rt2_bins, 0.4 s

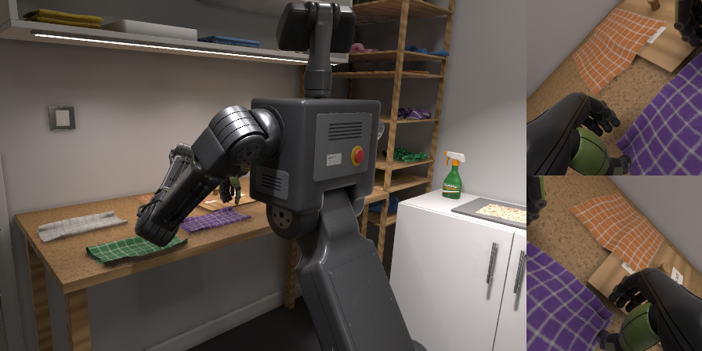R 518 -118 50, -10 0 -100, 98 17 -9, 42, tips 15 19 124, 21 75 125, 4 75 125, -13 75 122, -28 78 109. L 513 84 50, -9 0 -100, -98 18 9, 42, tips 15 -18 124, 21 -75 125, 4 -75 126, -12 -76 122, -28 -78 109. Base. Camera -583 695 453, 73 -64 -22, -66 -75 3

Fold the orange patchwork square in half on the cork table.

0 130 126 161 127 111 128 145 128 128 128 128 128 128 128 128 128 128 128 128 128 128 128 132 127 162 127 112 128 144 128 128 128 128 128 128 128 128 128 128 128 128 128 128 128 128 128 128
